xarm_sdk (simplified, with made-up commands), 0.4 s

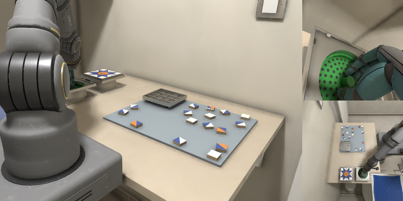R 385 397 44, 2 0 -100, 57 82 2, 24, tips 13 20 104, 18 56 105, 3 58 105. Base. Camera -129 -400 346, 74 57 -36, 62 -78 3
arm.set_servo_cartesian([385.3, 396.6, 44.2, 179.1, 1.1, 145.6])
arm.set_gripper_position(253)
arm.move_thumb(12.7, 20.3, 104.2)
arm.move_index(17.8, 55.8, 105.0)
arm.move_middle(3.2, 58.0, 104.9)
base.move(0.0, 0.0, 0.0)

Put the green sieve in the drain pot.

arm.set_servo_cartesian([388.2, 393.4, 61.8, 179.0, 1.1, 145.6])
arm.set_gripper_position(187)
arm.move_thumb(13.3, 28.5, 102.1)
arm.move_index(17.8, 52.1, 104.0)
arm.move_middle(3.3, 56.5, 104.3)
base.move(0.1, 0.1, 0.0)
